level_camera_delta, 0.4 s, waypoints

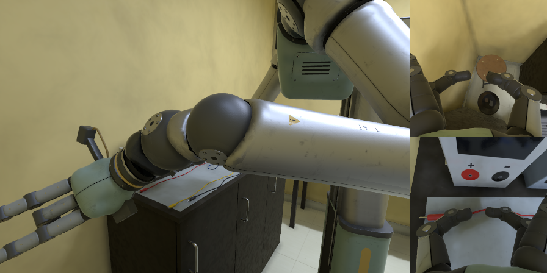R -212 368 917, -49 69 53, 57 -21 80, 19, tips 0 -19 129, 23 103 129, 0 18 131, -23 103 129. L -223 200 321, -78 59 19, 38 20 90, 22, tips 0 21 129, 23 -100 132, 0 -19 131, -23 -100 132. Base. Camera 1270, 0 20 98, 100 -1 0

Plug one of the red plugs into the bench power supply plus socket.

R501507501500501500499t500500500i500499500r500499500 L501499502500500500499t500500500i500497497m500500500r500497497 B500500500
